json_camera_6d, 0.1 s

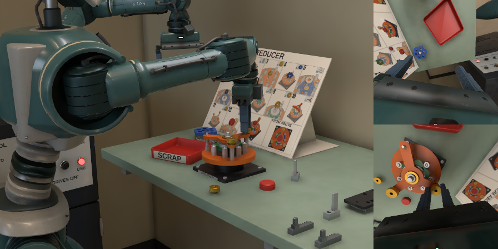R 157 4 1658, 5 96 27, 28 -28 92, 24. L -17 -152 1831, 4 96 26, -99 7 -10, 110. Base. Camera 554, -4 -96 -26
{"right": {"position": [0.157, 0.004, 1.658], "rotation": [-0.960, -0.033, 0.278, 0.277, -0.276, 0.921], "gripper": 0.024}, "left": {"position": [-0.017, -0.152, 1.831], "rotation": [0.109, 0.256, -0.961, -0.993, 0.066, -0.095], "gripper": 0.110}, "base": [0.000, 0.000, 0.000]}

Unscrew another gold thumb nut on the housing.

{"right": {"position": [0.157, 0.006, 1.657], "rotation": [-0.965, 0.113, -0.236, -0.257, -0.241, 0.936], "gripper": 0.017}, "left": {"position": [-0.016, -0.152, 1.831], "rotation": [0.109, 0.256, -0.961, -0.993, 0.066, -0.095], "gripper": 0.110}, "base": [0.000, 0.000, 0.000]}
